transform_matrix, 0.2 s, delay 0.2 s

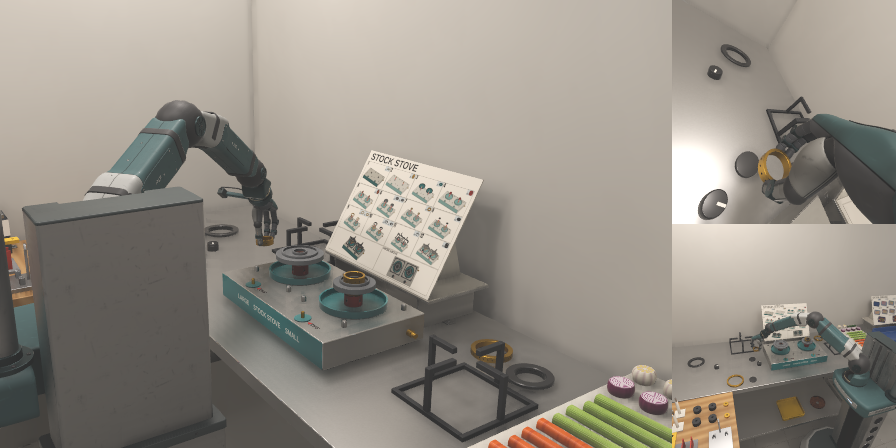R 512 -569 119, 0 0 -100, 60 -80 0, 42, tips 15 17 124, 24 75 126, 7 74 125. Base. Camera -1065 273 695, 79 -54 -29, -56 -83 1
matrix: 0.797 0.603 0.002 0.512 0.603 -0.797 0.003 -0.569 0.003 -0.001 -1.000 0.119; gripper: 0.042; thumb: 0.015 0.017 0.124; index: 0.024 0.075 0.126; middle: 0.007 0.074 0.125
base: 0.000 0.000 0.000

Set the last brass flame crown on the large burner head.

matrix: 0.797 0.604 0.002 0.513 0.604 -0.797 0.003 -0.569 0.003 -0.001 -1.000 0.119; gripper: 0.028; thumb: 0.016 0.028 0.123; index: 0.023 0.069 0.125; middle: 0.007 0.070 0.124
base: -0.031 0.000 0.001
